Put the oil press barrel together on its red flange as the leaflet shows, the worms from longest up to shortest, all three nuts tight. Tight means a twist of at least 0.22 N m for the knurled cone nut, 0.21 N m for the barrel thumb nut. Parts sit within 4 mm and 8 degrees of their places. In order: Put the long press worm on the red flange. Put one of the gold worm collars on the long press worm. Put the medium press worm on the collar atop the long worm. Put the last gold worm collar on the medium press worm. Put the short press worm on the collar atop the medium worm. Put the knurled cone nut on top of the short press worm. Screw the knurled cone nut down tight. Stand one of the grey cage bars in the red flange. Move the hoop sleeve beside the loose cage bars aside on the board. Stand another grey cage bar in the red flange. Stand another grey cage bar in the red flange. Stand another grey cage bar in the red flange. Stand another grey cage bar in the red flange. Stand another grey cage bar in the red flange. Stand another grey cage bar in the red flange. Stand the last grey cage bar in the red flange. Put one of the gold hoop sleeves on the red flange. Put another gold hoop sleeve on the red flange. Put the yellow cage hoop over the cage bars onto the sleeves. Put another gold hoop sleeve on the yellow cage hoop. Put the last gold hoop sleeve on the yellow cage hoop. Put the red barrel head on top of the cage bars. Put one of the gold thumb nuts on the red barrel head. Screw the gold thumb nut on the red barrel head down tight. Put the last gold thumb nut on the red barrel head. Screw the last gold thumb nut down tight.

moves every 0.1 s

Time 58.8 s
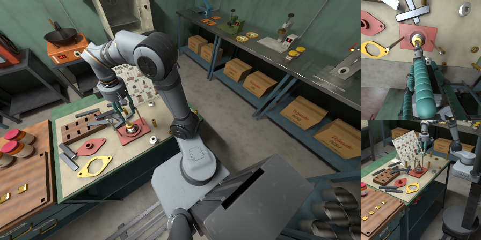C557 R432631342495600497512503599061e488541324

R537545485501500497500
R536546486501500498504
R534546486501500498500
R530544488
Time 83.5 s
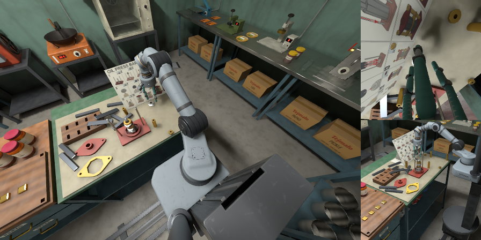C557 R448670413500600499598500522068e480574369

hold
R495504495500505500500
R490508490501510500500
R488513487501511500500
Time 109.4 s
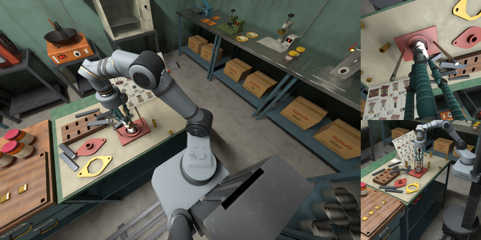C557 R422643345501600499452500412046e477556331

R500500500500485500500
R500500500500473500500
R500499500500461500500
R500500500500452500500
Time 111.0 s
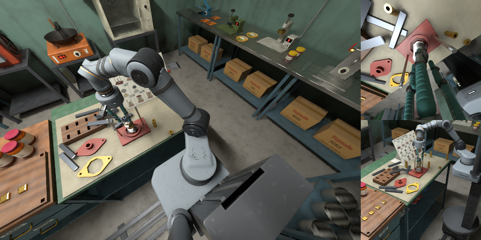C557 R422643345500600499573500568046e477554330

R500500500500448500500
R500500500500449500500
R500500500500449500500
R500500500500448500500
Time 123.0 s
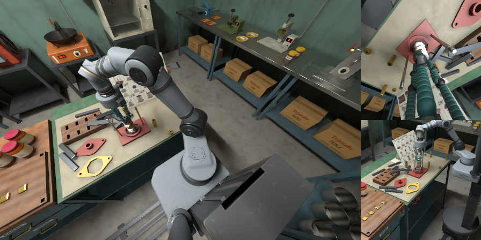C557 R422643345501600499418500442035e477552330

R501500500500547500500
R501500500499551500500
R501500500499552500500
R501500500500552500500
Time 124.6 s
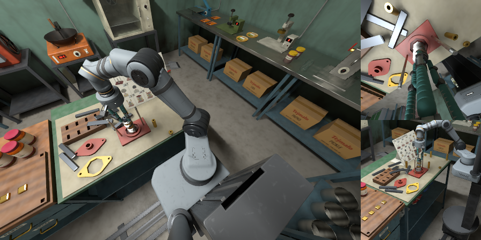C557 R422643346501600499583500555035e477554330

R500500499500553500500
R500500499500552500500
R500500499500552500500
R500500499500552500500e502503500
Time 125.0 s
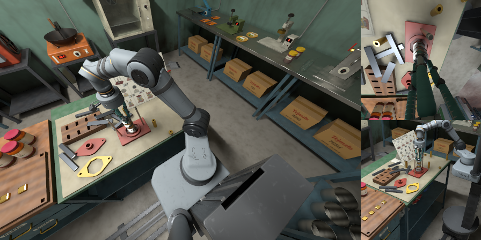C557 R422643345501600499599499489035e477554330

R500500499500552500500
R500500499500552500500
R500500500500553500500
R500500500500553500500
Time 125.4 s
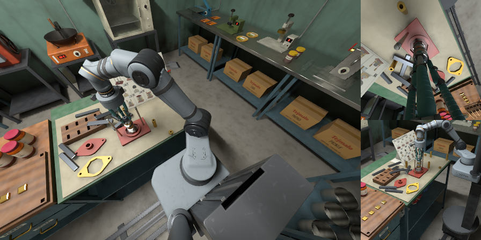C557 R422643345501600499555499416035e477555331

R500500500500552500500
R500500500500552500500
R500500500500551500500e500505501
R500500500500544500500
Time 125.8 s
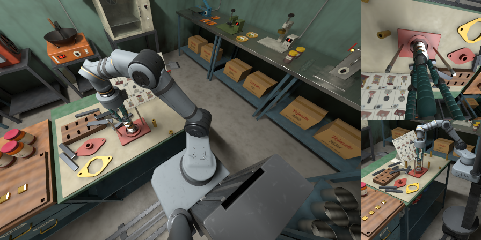C557 R422643345501600499480499402035e477555331

R500500500500533500500
R500500500500519500500
hold
hold
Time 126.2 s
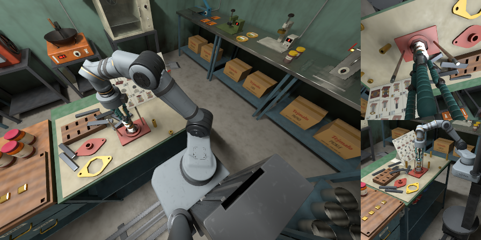C557 R422643345501600499450500413035e477556331

hold
R500500500500500500515
R500500500500500500511
hold
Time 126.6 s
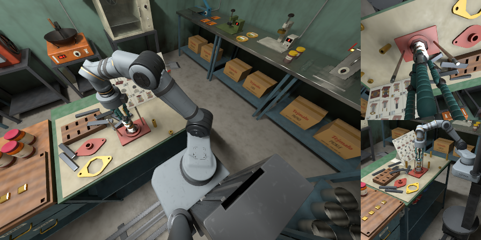C557 R422643345501600499450500413043e477556331

hold
hold
hold
R500500500500499500500
R500500500500497500500
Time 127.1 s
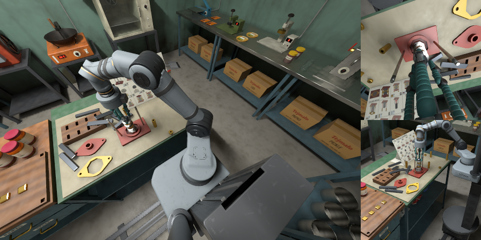C557 R422643345501600499451500413046e477556331

R500500500500490500500
R500500500500479500500
R500500500500467500500
R500500500500456500500
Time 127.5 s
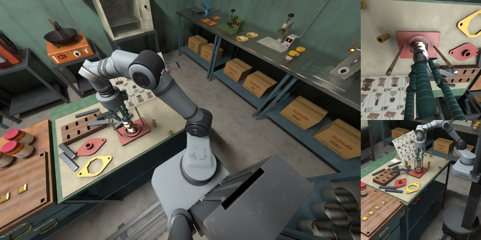C557 R422643345501600499487499401046e477556331

R500500500500450500500
R500500500500448500500
R500500500500448500500
R501500500500448500500
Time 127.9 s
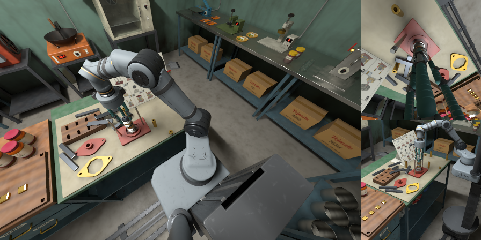C557 R422644345501600499561499420046e477555331

R500500500500448500500
R500500500500448500500
R500500500500448500500
R500500500500448500500e501501500
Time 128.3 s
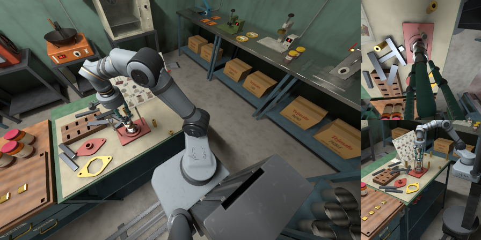C557 R422643345501600499599499487046e477554330

R500500500500448500500
R500500500500448500500
R500500500500453500500
R500500500500461500500
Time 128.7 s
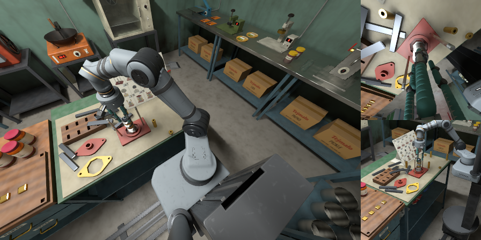C557 R422644345500600499583500556046e477554330

R500500500500473500500
R500500500500488500500
hold
hold
R500500500500500500480
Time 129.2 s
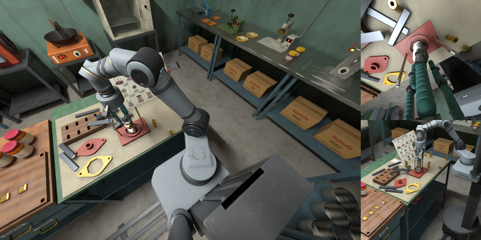C557 R422643345500600499572500570046e477553330

hold
hold
hold
hold
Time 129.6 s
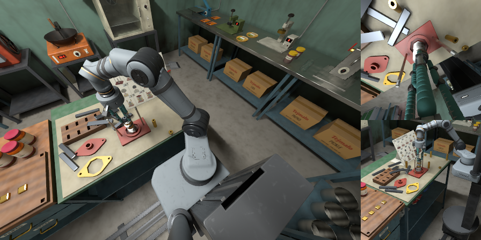C557 R422644345500600499572500570036e477553330

R500500500
hold
hold
hold
hold
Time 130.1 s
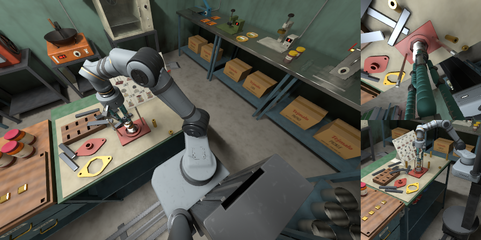C557 R422644345500600499572500570035e477553330

R500500500500516500500
R500500500500532500500
R500500500500538500500
R500500500499538500500e501505502
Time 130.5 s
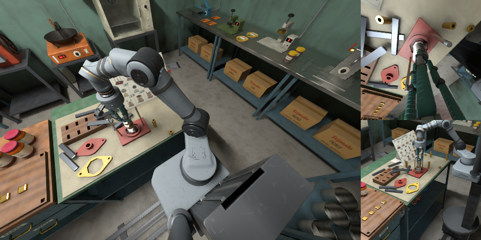C557 R422644345500600499595500532035e477553330

R500500500499538500500
R500500500500536500500
R500500500500528500500
R500500500500520500500
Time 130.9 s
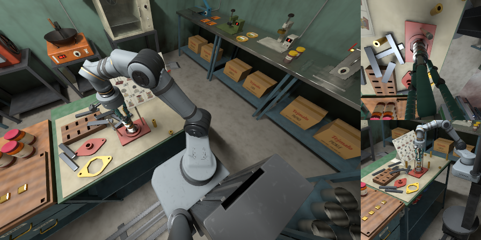C557 R422644345500600499599499485035e477555331

R501500500500519500500
R501500500499522500500
R501500500499524500500
R501500500500524500500
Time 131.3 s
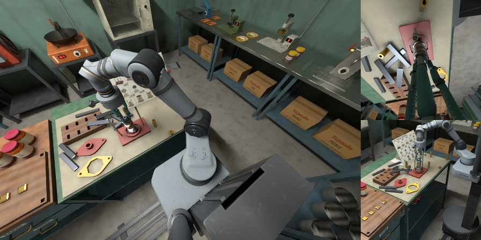C557 R422644345500600499589499454035e477555331

R501500500500524500500
R501500500500523500500
R501500500500518500500
R501500500500512500500
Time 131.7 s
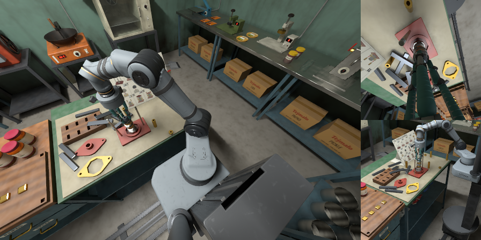C557 R422644345500600499572499431035e477555331

R500500500500497500500
hold
hold
hold
hold
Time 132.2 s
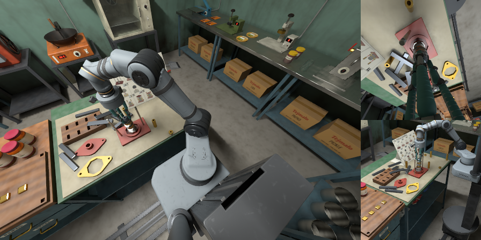C557 R422644345500600499574499433035e477555331

R500500500500508500500
R500500500500516500500
R500500500500520500500
R500500500500521500500
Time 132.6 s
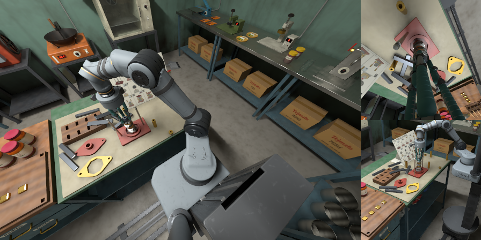C557 R422644345500600499559499419035e477555331

R500500500500522500500
R500500500500521500500
R500500500500514500500
hold
